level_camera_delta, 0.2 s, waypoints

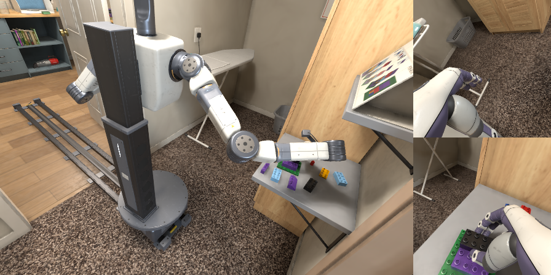R 454 567 650, -34 91 24, 50 -4 86, 25, tips 17 26 124, 25 67 125, 7 67 125, -10 43 56, -22 42 51. L -331 621 1232, 0 100 0, -95 0 -31, 96, tips 15 12 123, 21 -106 124, 4 -106 125, -13 -107 122, -28 -104 102. Camera 610, 6 60 79, 100 -10 0

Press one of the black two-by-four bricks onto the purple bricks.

R500495499499501500518t499488500i500511500m500511500r500499502l501499501 L501500500500500500500
